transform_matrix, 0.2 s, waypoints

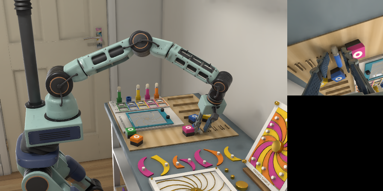R 616 -104 40, -6 42 -90, -100 1 7, 36. Base. Camera -2 -1375 747, 25 90 -37, 96 -27 0
matrix: -0.036 -0.997 -0.062 0.616 -0.906 0.007 0.424 -0.104 -0.423 0.071 -0.904 0.040; gripper: 0.036
base: 0.000 0.000 0.000

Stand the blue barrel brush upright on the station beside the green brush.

matrix: -0.037 -0.997 -0.062 0.615 -0.906 0.007 0.424 -0.104 -0.422 0.072 -0.904 0.040
